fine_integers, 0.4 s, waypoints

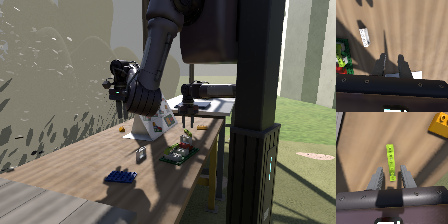R 351 -219 792, 0 0 -100, -54 -84 0, 38. L 393 192 911, 0 0 -100, 98 18 0, 26. Base. Camera -368 704 1106, 68 -71 -19, -73 -69 -1
35067,-21912,79232,30162,-8774,-74,3790,39339,19152,91129,20076,24163,-55,2639,0,0,0

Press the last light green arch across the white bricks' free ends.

35218,-21976,75995,30210,-8773,66,3090,39332,19145,91119,20076,24165,-55,2639,-4,15,-2
